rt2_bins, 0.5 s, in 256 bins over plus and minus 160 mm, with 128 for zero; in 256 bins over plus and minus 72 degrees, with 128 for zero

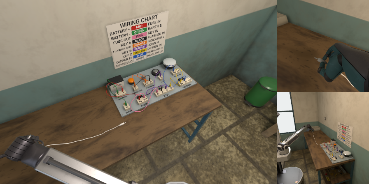R 641 655 153, -11 40 -91, 99 7 -9, 0, tips 18 37 104, 19 58 103, 7 32 70, -8 29 64, -17 31 56. Base. Camera 225 212 841, 61 -23 -76, -39 -92 -3

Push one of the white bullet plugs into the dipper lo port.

0 129 125 138 128 128 128 255 128 128 128 128 128 127 128 128 128 128 128 128 128 128 128 128 128 128
